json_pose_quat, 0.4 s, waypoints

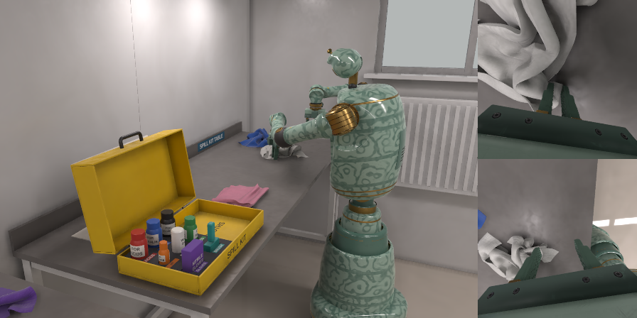R 342 -352 135, 1 0 -100, -99 -16 -1, 65. L 499 -149 18, 11 -13 -99, -67 73 -17, 16. Base. Camera -252 1864 667, 41 -86 -30, -90 -43 -1
{"right": {"position": [0.342, -0.352, 0.135], "rotation": [0.004, -0.762, 0.647, -0.003], "gripper": 0.065}, "left": {"position": [0.499, -0.149, 0.018], "rotation": [0.029, -0.361, 0.929, -0.079], "gripper": 0.016}, "base": [0.000, 0.000, 0.000]}

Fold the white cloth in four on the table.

{"left": {"position": [0.500, -0.151, 0.017], "rotation": [0.031, -0.357, 0.930, -0.080], "gripper": 0.008}}
